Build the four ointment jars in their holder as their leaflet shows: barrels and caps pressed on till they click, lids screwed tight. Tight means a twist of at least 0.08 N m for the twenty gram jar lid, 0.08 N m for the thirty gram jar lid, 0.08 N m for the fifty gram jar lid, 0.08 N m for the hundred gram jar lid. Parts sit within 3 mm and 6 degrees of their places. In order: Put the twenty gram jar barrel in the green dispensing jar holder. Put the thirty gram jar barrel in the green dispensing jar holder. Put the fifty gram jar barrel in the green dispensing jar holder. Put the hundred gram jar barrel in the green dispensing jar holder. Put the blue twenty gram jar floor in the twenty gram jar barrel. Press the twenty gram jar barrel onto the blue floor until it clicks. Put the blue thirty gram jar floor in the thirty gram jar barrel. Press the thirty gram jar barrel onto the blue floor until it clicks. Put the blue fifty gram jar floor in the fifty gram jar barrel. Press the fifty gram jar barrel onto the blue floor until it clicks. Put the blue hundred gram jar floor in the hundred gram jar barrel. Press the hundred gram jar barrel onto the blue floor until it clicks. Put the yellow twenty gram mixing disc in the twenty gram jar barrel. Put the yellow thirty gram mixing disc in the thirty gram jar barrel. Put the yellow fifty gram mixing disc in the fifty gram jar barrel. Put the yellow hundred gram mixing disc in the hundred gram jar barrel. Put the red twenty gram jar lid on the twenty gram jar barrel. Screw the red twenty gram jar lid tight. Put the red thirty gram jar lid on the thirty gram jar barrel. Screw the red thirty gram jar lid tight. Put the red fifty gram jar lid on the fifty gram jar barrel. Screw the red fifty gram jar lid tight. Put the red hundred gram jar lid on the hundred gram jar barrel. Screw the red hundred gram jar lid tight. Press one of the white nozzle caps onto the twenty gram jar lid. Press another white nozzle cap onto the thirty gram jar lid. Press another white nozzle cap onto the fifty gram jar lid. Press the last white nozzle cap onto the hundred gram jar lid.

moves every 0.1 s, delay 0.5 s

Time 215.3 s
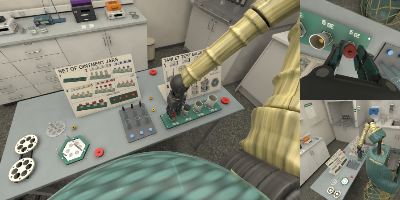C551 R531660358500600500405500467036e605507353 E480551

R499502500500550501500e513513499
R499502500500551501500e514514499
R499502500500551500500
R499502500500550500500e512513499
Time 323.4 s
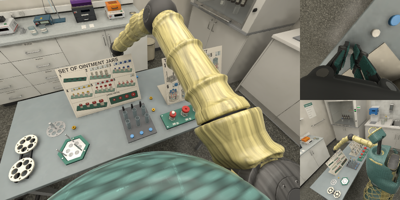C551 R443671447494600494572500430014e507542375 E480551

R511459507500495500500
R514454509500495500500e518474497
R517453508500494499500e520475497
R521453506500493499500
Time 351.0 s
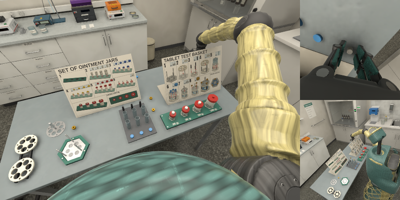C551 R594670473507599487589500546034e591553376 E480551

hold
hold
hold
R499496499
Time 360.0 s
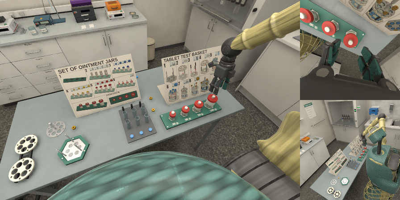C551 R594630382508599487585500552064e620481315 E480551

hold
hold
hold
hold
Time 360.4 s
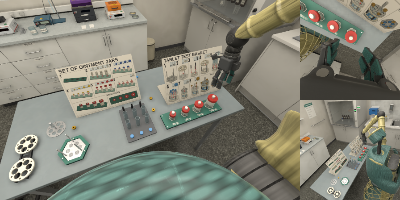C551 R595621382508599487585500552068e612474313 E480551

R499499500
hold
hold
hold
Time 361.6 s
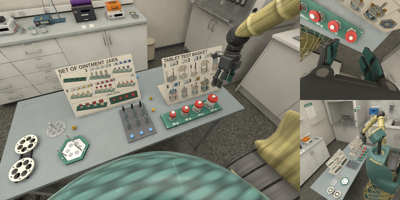C551 R594621382508599487585500552068e612474313 E480551

done
